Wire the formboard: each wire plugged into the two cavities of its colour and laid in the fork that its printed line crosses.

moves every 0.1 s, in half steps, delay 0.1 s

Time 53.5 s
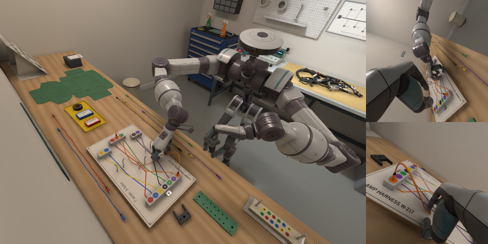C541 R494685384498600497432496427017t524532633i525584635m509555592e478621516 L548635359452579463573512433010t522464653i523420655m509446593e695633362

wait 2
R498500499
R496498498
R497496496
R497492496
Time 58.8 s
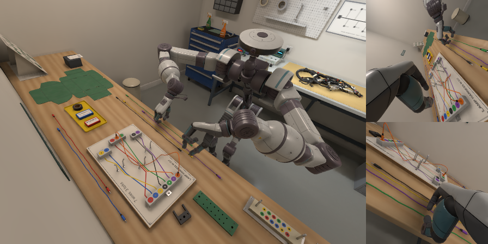C541 R488688456498600498431497428006t524539633i526578635m509554593e479621589 L525635360452579463573513433010t522464653i523420655m509446593e672634359

R496524500
R497518501
R500510500
R502506501
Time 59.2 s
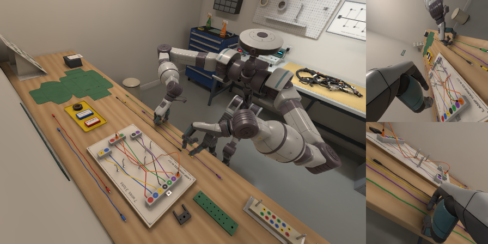C541 R487692456497600498432497427006t524539633i526577635m509554593e479622589 L525635360452579463573513433010t522464653i523420655m509446593e672634359

R500506500
R500506500
hold
Rt500503501i500497501
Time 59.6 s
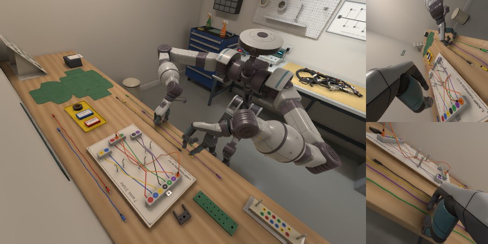C541 R487692456497600497432496427006t524539633i527577635m509554593e479622589 L525635360452579463573513433010t522464653i523420655m509446593e672634359

Rt500505501i500496501
Ri500496500
Rt500504500i500495500
Rt500503500i500495500
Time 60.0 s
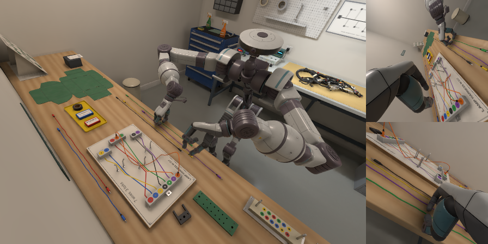C541 R487692456497600497432496427000t524544633i527573635m509554593e479622589 L525635360452579463573513433010t522464653i523420655m509446593e672634359

R500504500
Rt500503500i500496500
R500506500t500503500i500496501
Rt500503500i500496501
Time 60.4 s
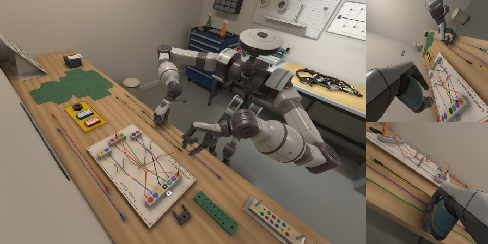C541 R487692456497600497432496427000t524547633i528568635m509554593e479622589 L525635360452579463573513433010t522464653i523420655m509446593e672634359

Rt500503501i500497501
Rt500504500i500496500
Rt500504500
R499506502t500505499i500496499
R499506502t501504497i501496498m500500499
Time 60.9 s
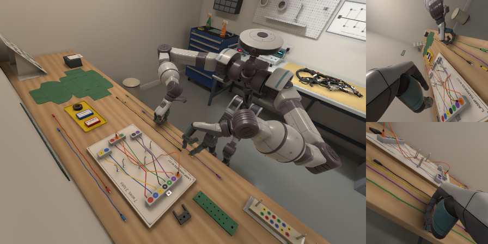C541 R487691456497600497432496427000t524549634i528566636m509554593e479622589 L525635360452579463573513433010t522464653i523420655m509446593e672634359

Rt502513493i502488493m500500496
Rt503520487i504481487
R502504501t503522486i502479486m500500496
Ri500481487m500500496
